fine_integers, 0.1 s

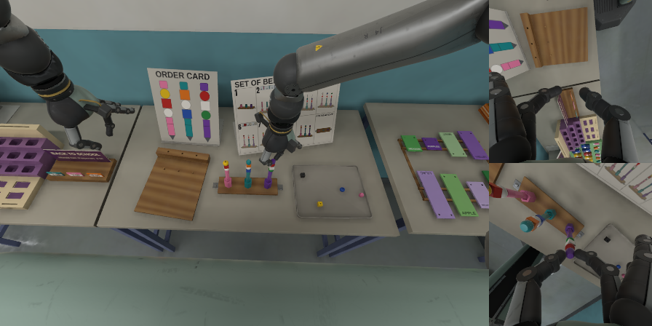R 484 -74 198, -2 0 -100, 68 -73 -1, 12, tips 0 -16 145, 23 97 134, 0 14 147, -23 96 135. L 446 377 334, 0 -1 -100, -95 30 0, 27, tips 0 23 144, 23 -100 131, 0 -22 146, -23 -102 129. Base. Head 2 59. Camera 124 5 766, 52 2 -86, 4 -100 0
48413,-7416,19832,-29150,-11448,201,1219,0,-1613,14503,2303,9682,13388,0,1376,14683,-2303,9606,13454,44635,37727,33359,18591,-25281,123,2710,0,2310,14433,2303,-10017,13138,0,-2171,14630,-2303,-10241,12913,0,0,0,351,10233

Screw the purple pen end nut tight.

48316,-7439,19742,-31063,-4399,224,0,0,-1286,14422,2303,9111,13766,0,899,14531,-2303,9205,13723,44645,37705,33362,18594,-25287,109,2730,0,2322,14428,2303,-10260,12902,0,-2173,14633,-2303,-10246,12906,2,7,5,344,10229
